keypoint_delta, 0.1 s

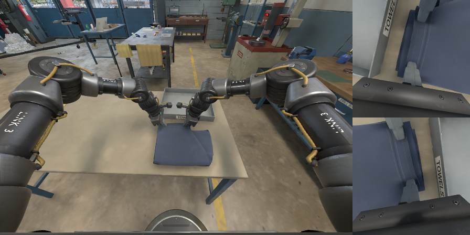R 53 532 471, -30 94 15, 3 -15 99, 0. L -72 532 474, 31 94 12, -3 14 -99, 0. Base. Head 0 45. Camera 1406, 0 71 71, 100 0 0

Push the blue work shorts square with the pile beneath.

R500501506500501496500500505 L501500506 B500500500
